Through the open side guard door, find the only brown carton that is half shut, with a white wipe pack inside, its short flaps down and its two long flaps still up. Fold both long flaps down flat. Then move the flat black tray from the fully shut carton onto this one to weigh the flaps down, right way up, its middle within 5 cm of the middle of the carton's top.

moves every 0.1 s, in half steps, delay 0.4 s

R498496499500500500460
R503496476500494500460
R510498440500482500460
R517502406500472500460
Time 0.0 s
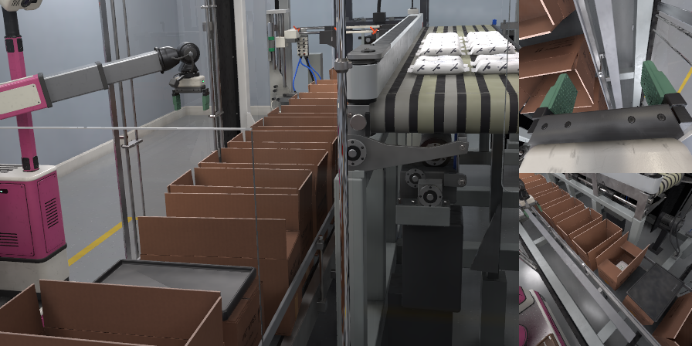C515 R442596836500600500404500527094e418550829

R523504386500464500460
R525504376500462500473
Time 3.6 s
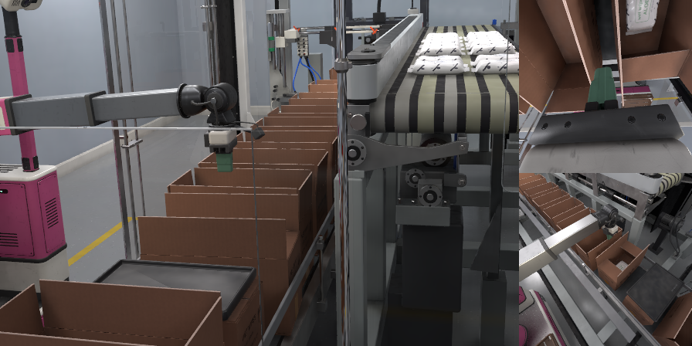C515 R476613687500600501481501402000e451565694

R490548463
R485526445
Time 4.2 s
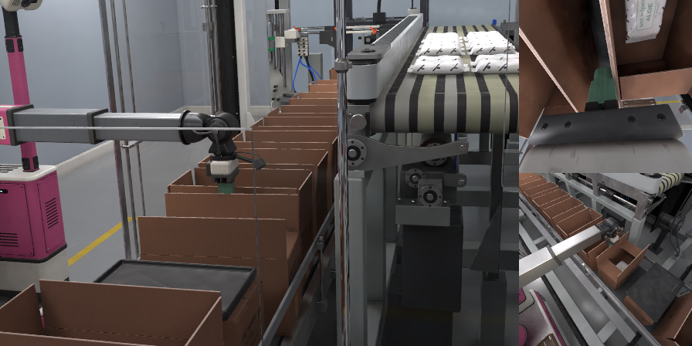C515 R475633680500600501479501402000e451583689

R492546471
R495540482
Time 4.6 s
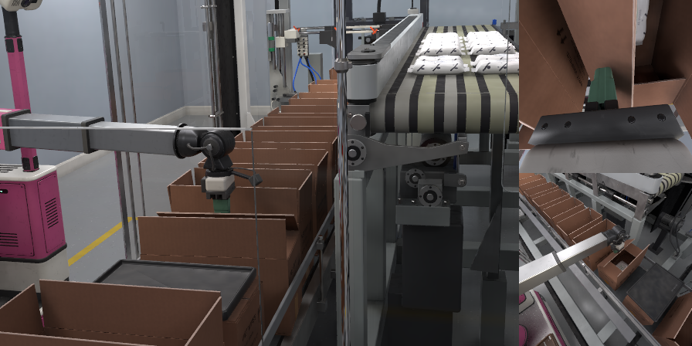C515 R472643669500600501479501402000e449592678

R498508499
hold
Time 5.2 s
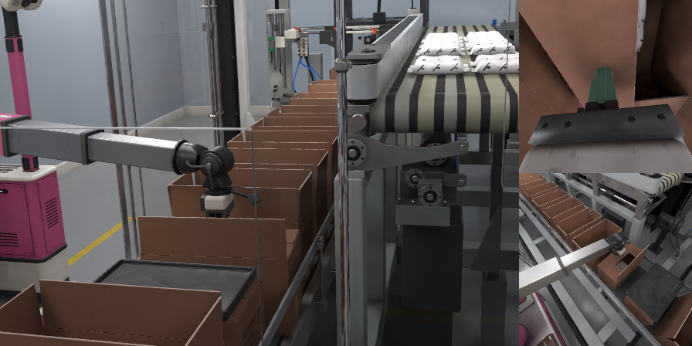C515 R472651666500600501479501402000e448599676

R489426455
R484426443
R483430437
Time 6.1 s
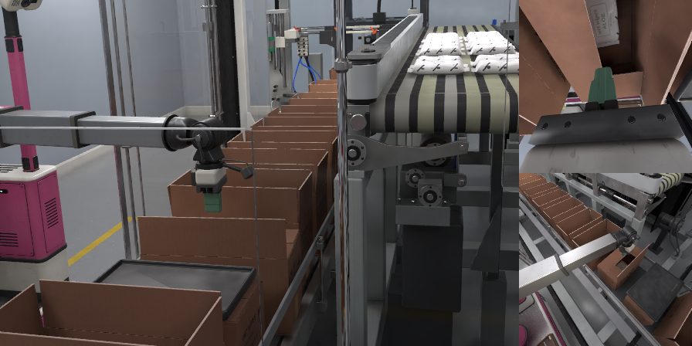C515 R468626646500600501479501402000e445576658

R486534444
R495554482
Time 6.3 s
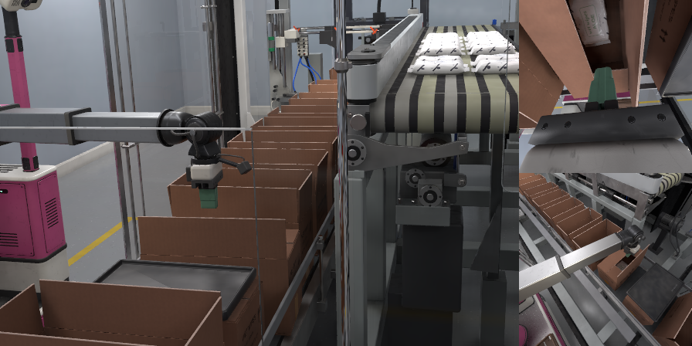C515 R466623640500600501479501402000e443574649

R505548529
R512528562
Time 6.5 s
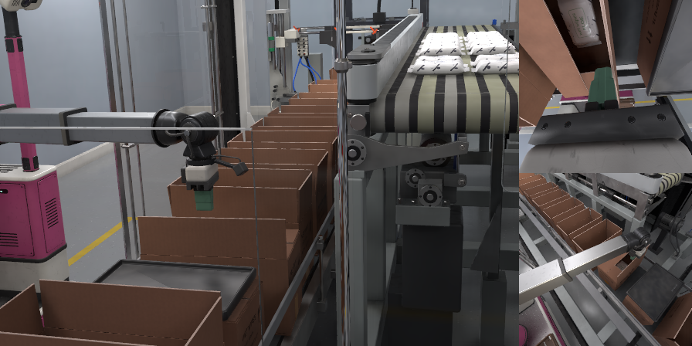C515 R464623631500600501479501402000e442575641

R515524573
R514532568
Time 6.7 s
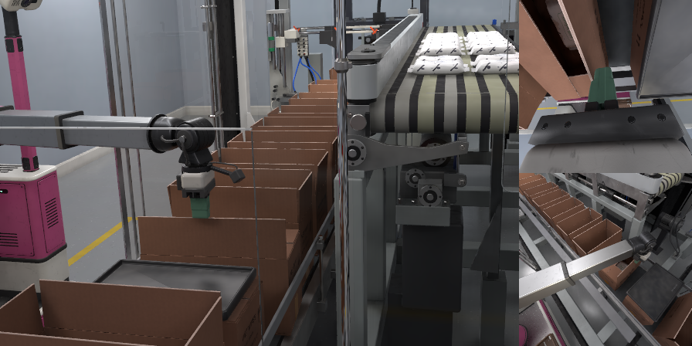C515 R463630626500600501479501402000e441580639

R512542555
R510548544
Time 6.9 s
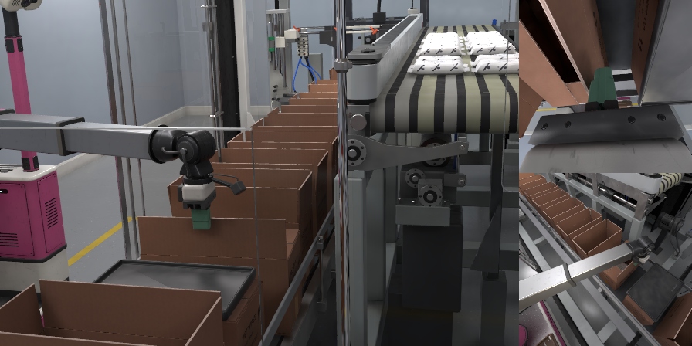C515 R464633630500600501479501402000e442583645

R506548528
R502542515
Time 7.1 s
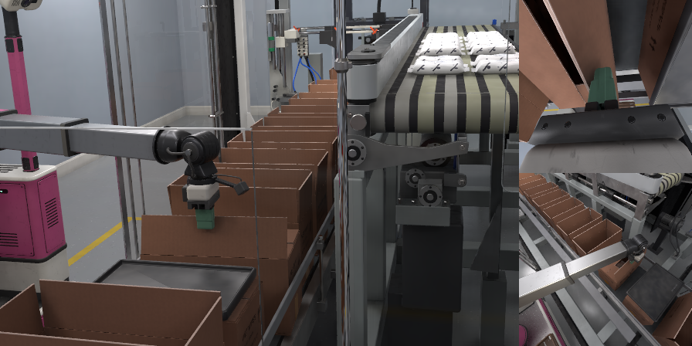C515 R465636638500600500479500402000e443587651

R500530507
R500520504
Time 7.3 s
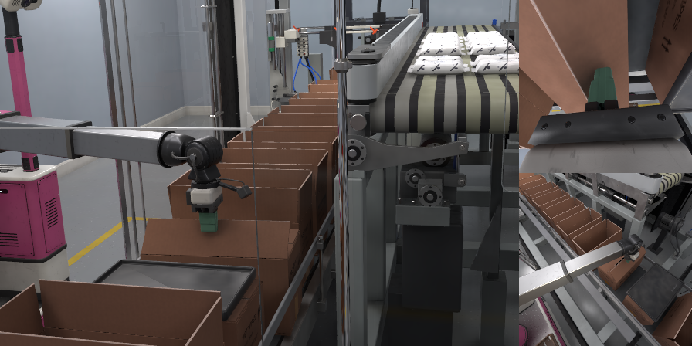C515 R467641643500600500479500402000e444592656

R499510502
hold
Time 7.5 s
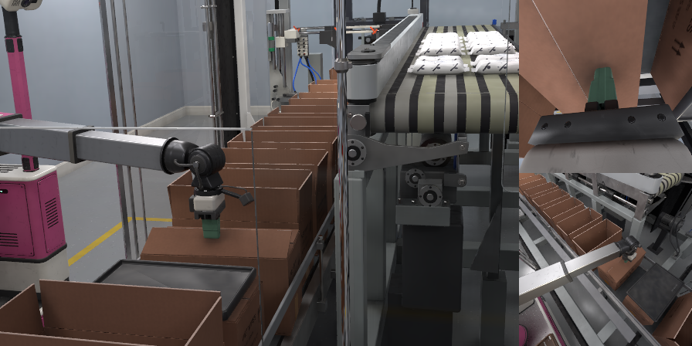C515 R467648646500600500479500402000e445596657

hold
R496474491
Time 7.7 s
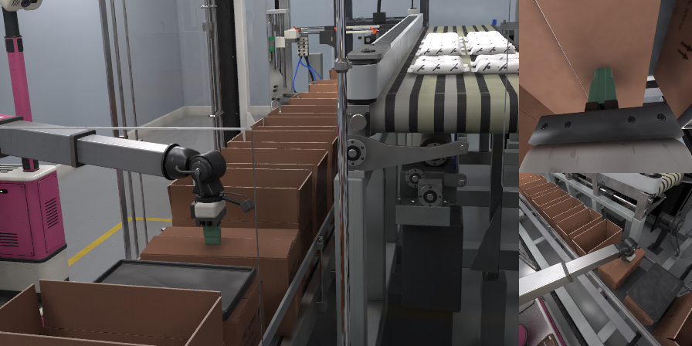C515 R467650647500600501479500402000e445599658

R491448477500502500540
R481440448
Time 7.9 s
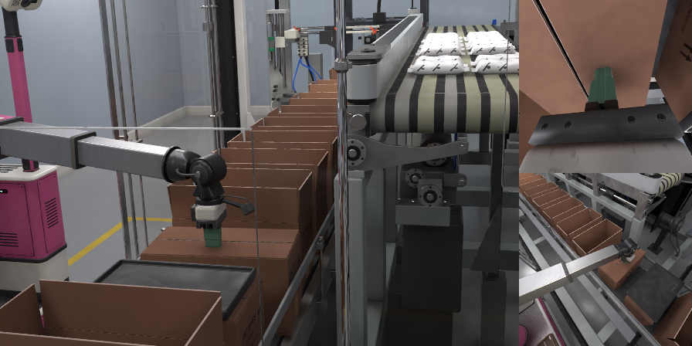C515 R468651647500600500479500402000e445599658

R475450420500504500500
R471464401
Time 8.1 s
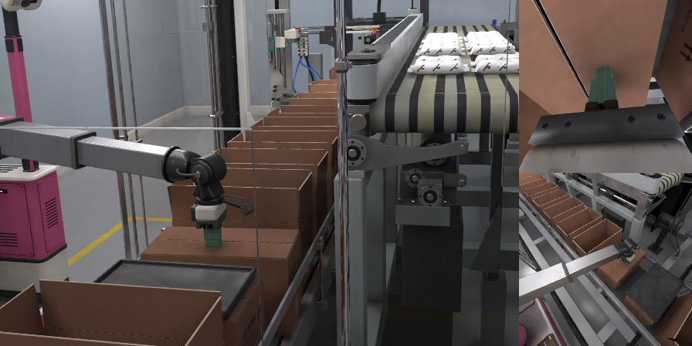C515 R467649646500600501479501402000e445598657

R468476397498504499500
R467484396
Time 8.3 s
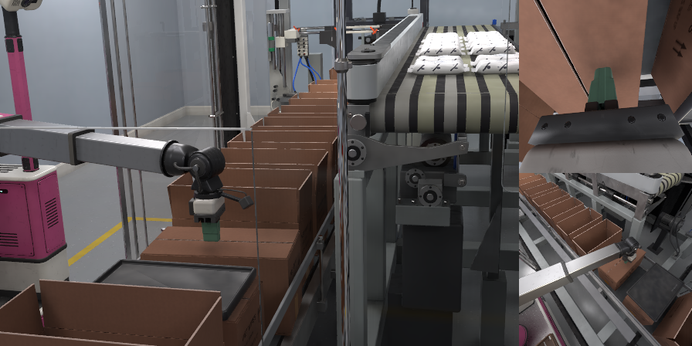C515 R466643641500600500478500402015e443592653

R469492400500502500500
R474504417500502500500
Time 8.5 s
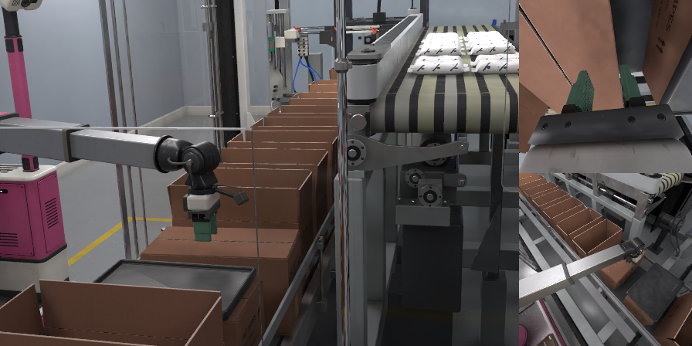C515 R462639628500600501477501403040e441589644

R480512442
R489510472
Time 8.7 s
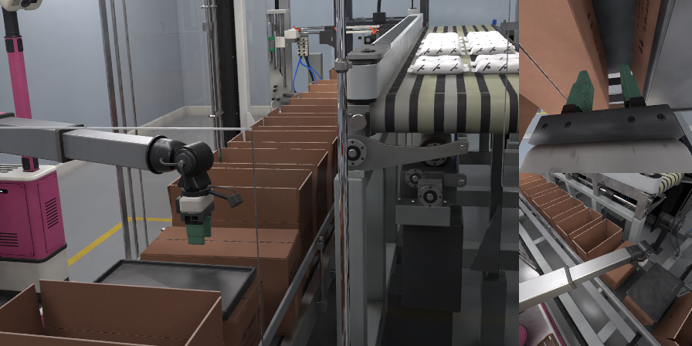C515 R459638617500600500475500403040e438587634

hold
hold
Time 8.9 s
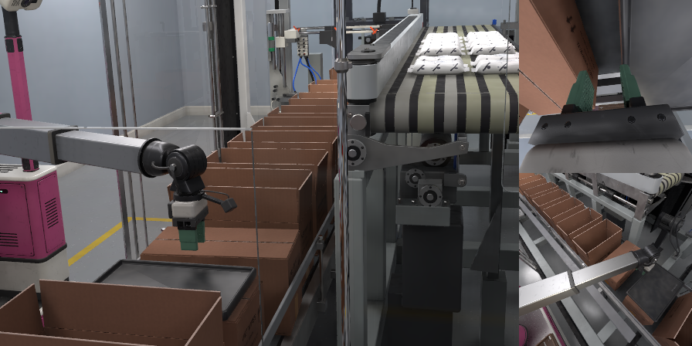C515 R457639611500600500475501403040e436588625

hold
hold
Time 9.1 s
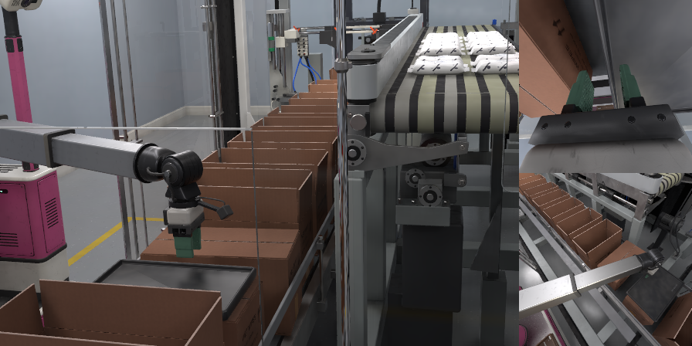C515 R456640607500600500475500403040e435589622

hold
R500498500
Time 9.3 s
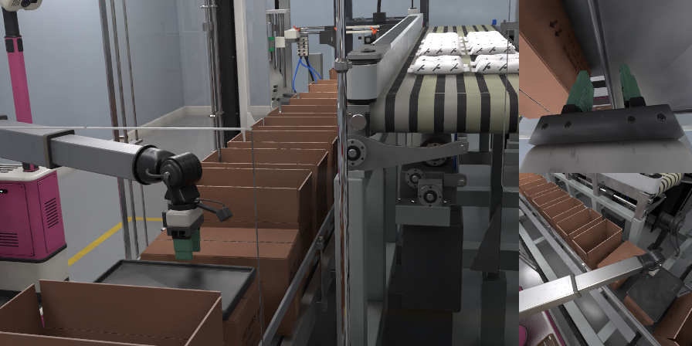C515 R456640607500600500475500403040e435590622

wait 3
R498516499500502500500
R499534497
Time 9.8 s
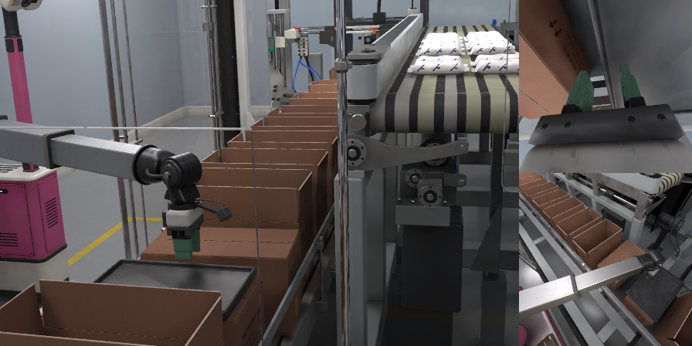C515 R456640607500600500475500403040e436590622

R501532498
R500518500
hold
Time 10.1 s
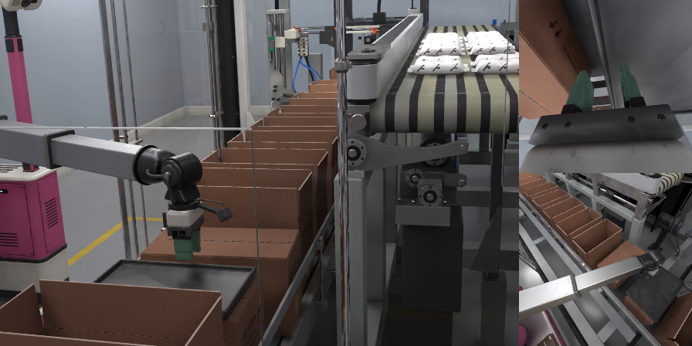C515 R456641607500600500475500403040e436591622

R497498501
R497496501500500500460
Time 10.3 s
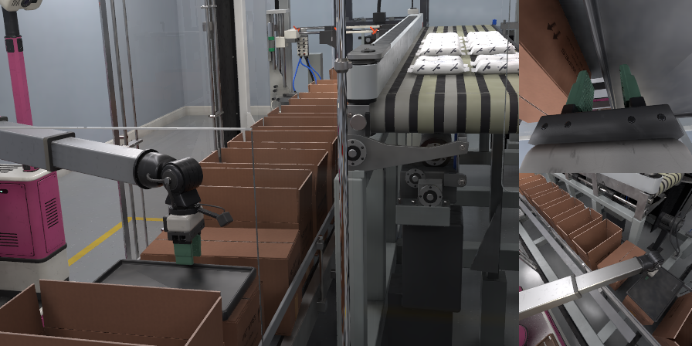C515 R457645607500600500474500404040e436595621

R498498499
hold
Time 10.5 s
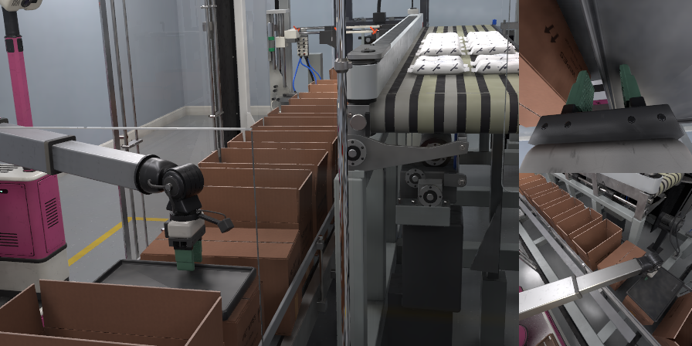C515 R457647607500600500474500404040e436596622

R498498499
hold
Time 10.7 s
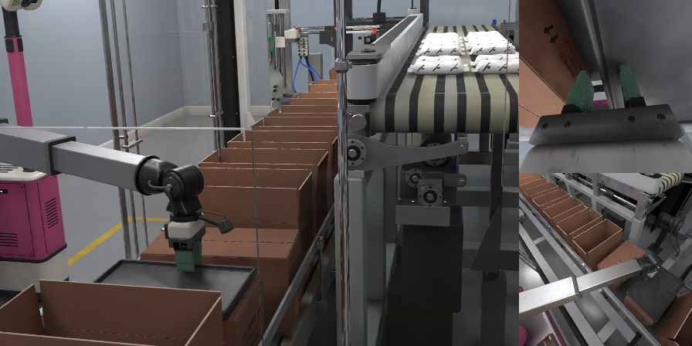C515 R457647607500600500474500404038e436596622

hold
R500490504
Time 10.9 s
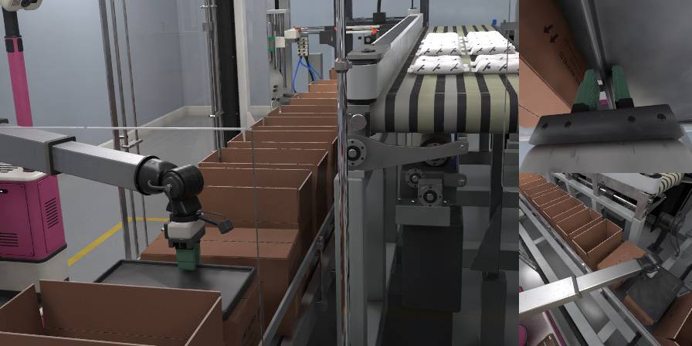C515 R457647607500600500474500404008e436596622

R502484511
R510482533
R516484553
R524488577497498501500
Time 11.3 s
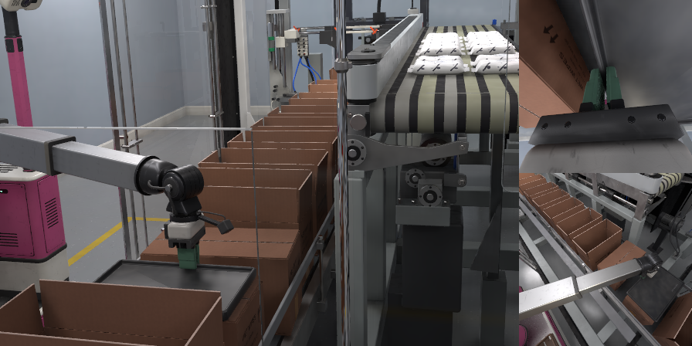C515 R457647607500600500473500404008e436596622

R529486592
R531488600497496501500
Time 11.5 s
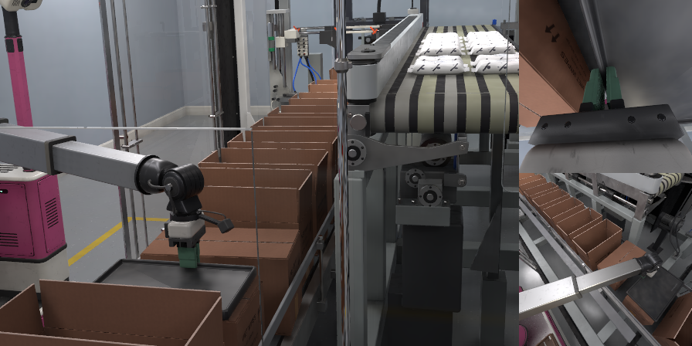C515 R458646610500600501474501404008e437595624

R533492601
R533496601
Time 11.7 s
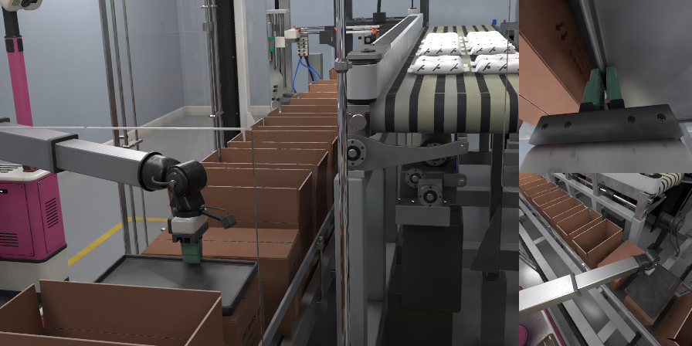C515 R459645615500600501474501403008e439594631

R532498599500498500500
R533500601
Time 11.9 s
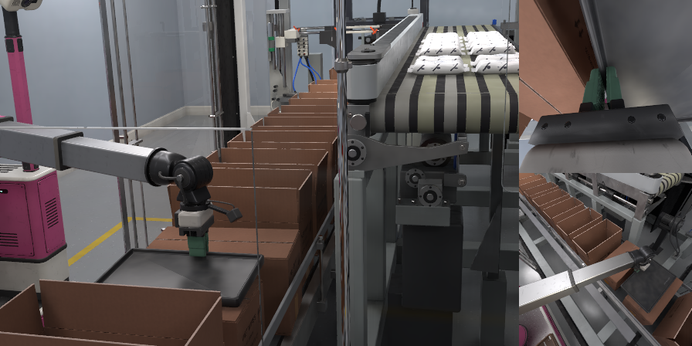C515 R463645628500600500475500403008e441594641

R534500600500496500500
R531496600
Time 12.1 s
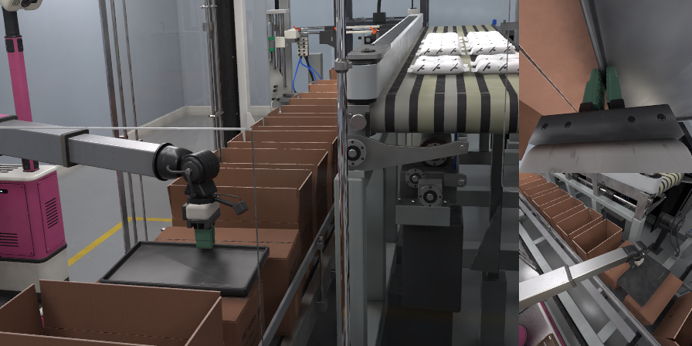C515 R466645636500600500476500403008e445594651

R530492598
R528492589498498499500
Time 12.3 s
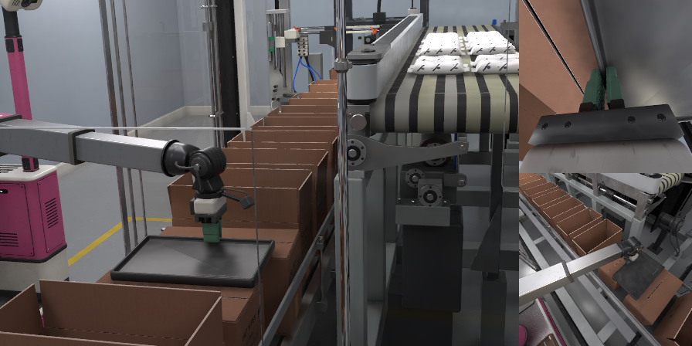C515 R469646647500600500476500403008e447594661

R525494575
R519496560
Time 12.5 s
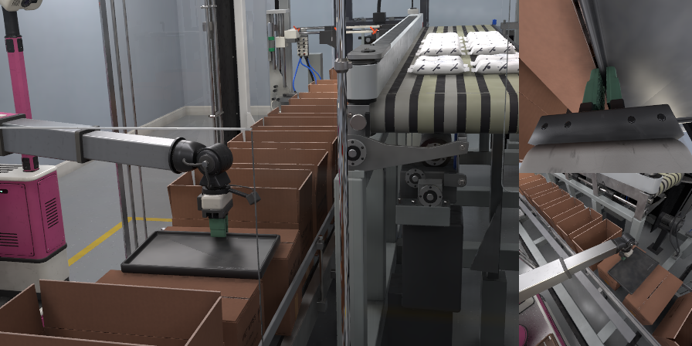C515 R473646658500600500478500403008e451595671

R514496542
R507496526
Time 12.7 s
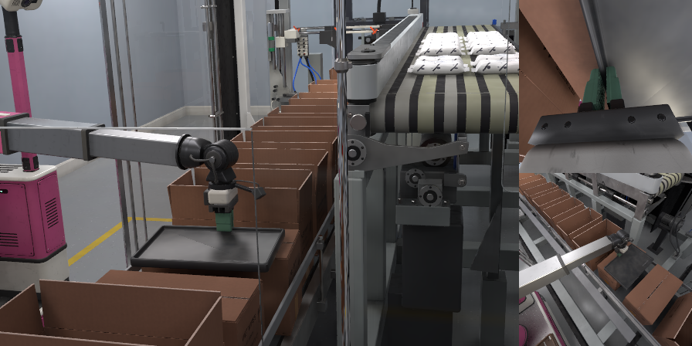C515 R476646668500600500478500403008e453595680

R502498511501498498500
R499498502
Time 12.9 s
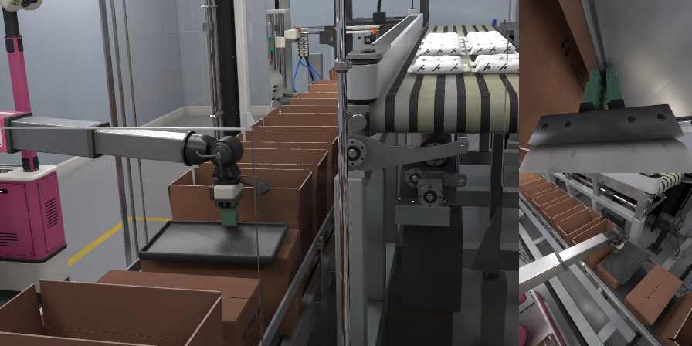C515 R479646676500600500478499402008e455595686

R500496500501500498500
hold
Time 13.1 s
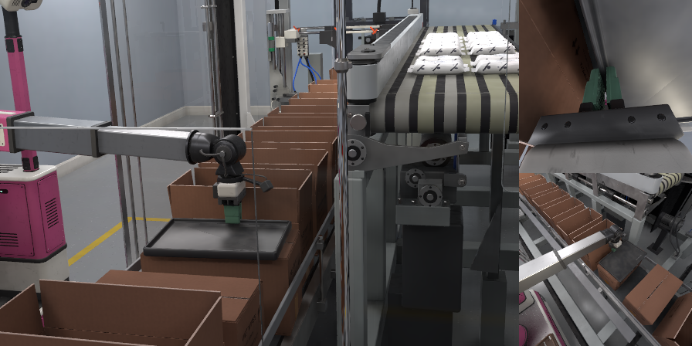C515 R480646680500600499479499402008e456595689

hold
R498496499500500500520
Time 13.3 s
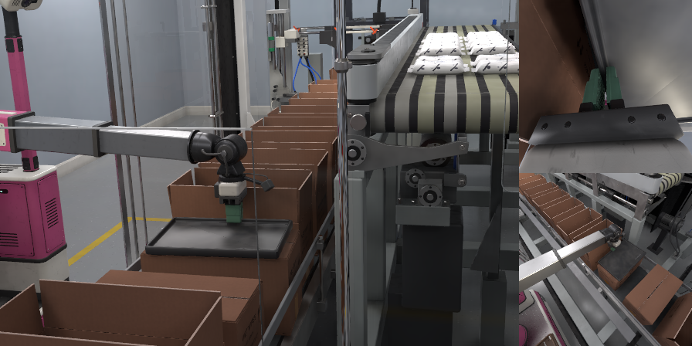C515 R480647681500600500479500402008e456596689

hold
hold
hold
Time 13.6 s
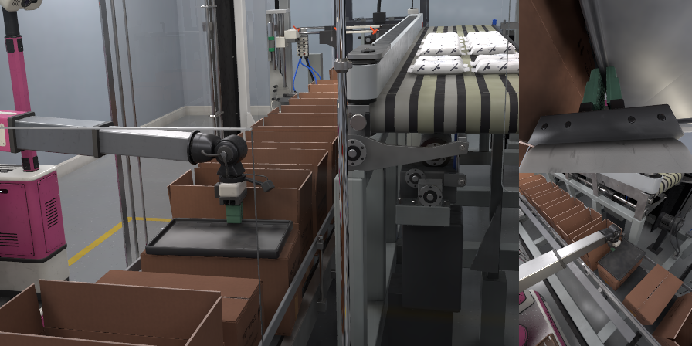C515 R480647681500600500479500402008e456596689

R498494499
R498474499
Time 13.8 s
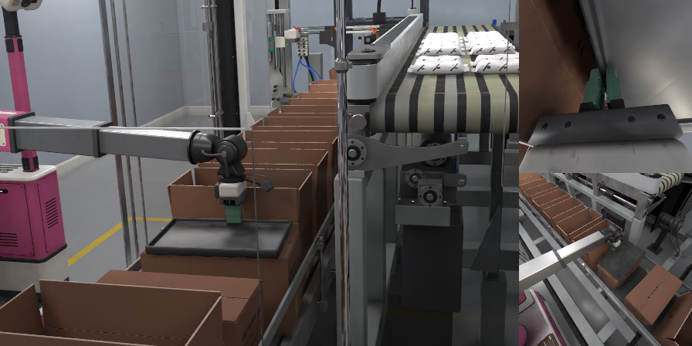C515 R480647681500600500479500402027e456596689

R497446498
R489418495
R478402490
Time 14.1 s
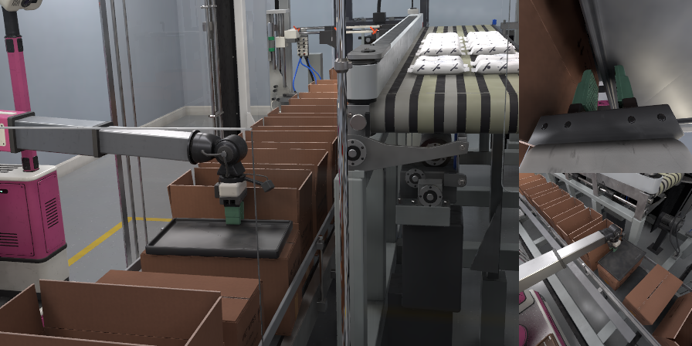C515 R480647681500600500479500402028e456595689

R462398485
R449408484
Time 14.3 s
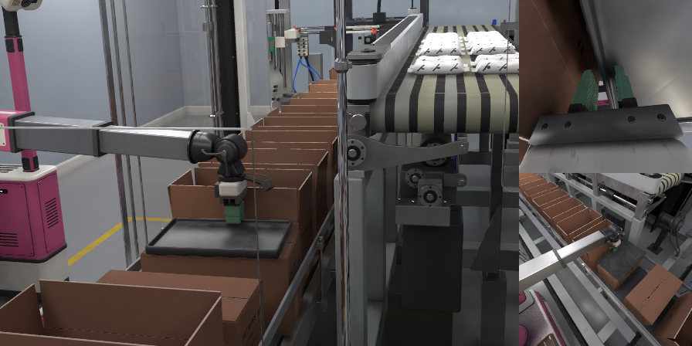C515 R480644681500600500479500402028e456591689

R444426488
R450444492
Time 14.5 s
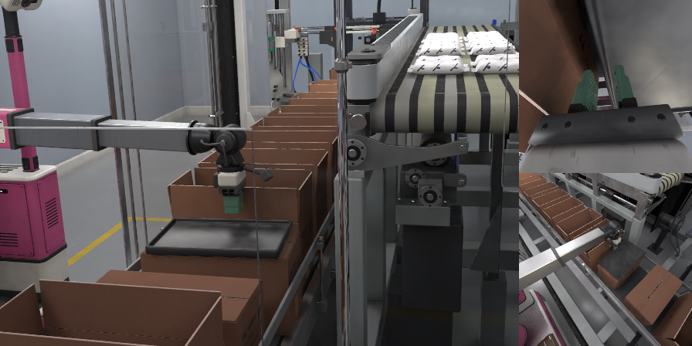C515 R479635680500600500479500402028e454582688

R469470497
R488488497
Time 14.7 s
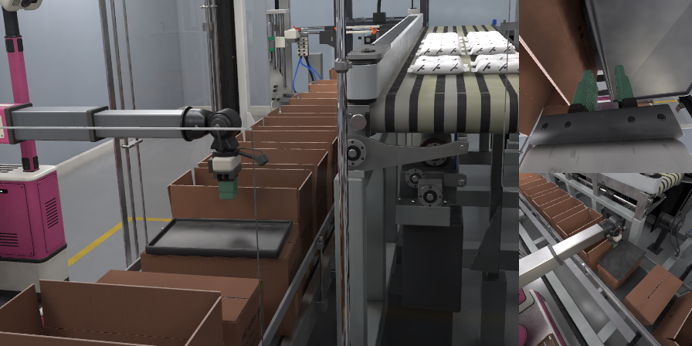C515 R475624678500600500479500402028e449573687

R498496499
hold
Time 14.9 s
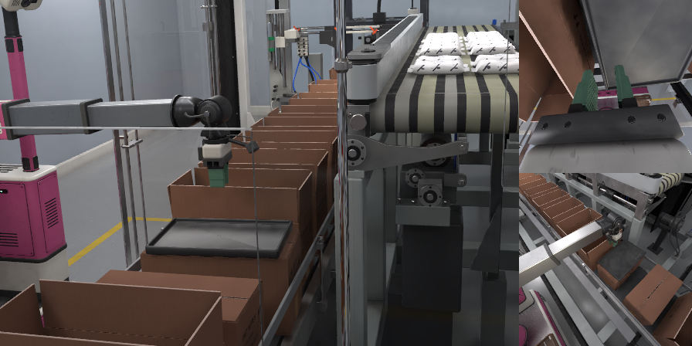C515 R468616677500600500479500402028e444568686

hold
hold
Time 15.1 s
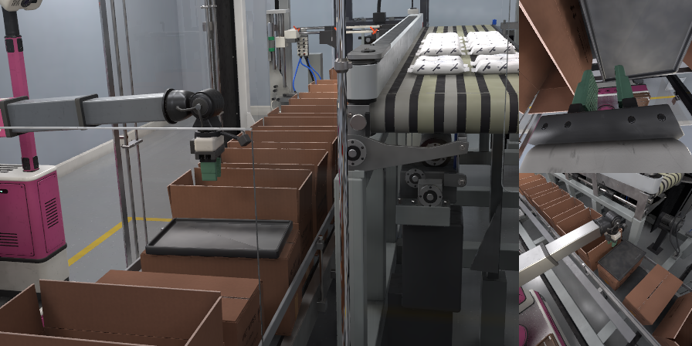C515 R466615677500600500479500402028e443567686

hold
R498496499
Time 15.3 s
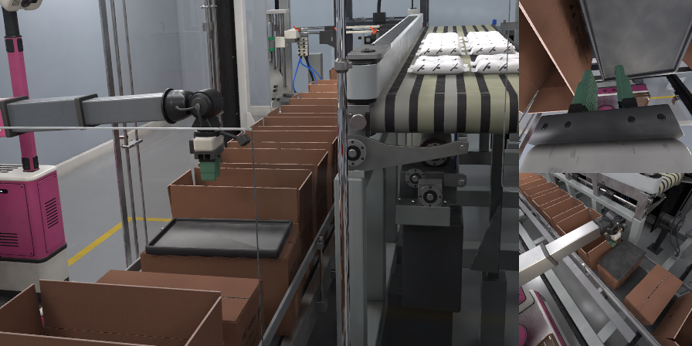C515 R467615677500600500479500402028e443567686

hold
hold
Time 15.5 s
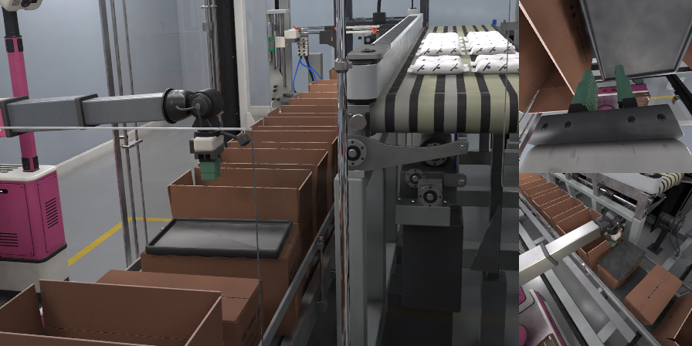C515 R467615677500600500479500402028e443567686

hold
hold
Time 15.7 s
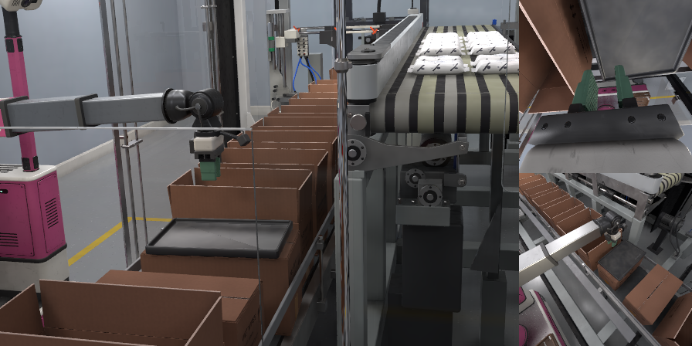C515 R467615677500600500479500402028e443567686

hold
hold
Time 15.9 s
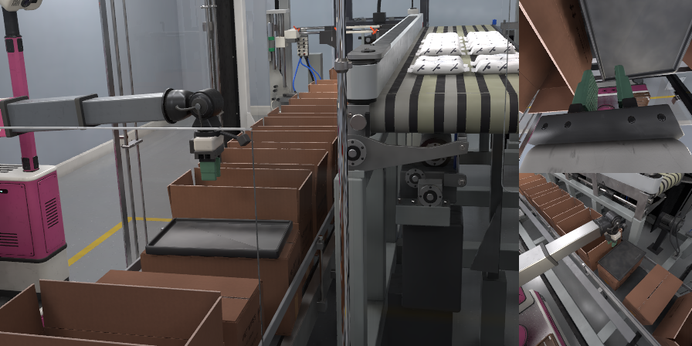C515 R467615677500600500479500402028e443567686

done
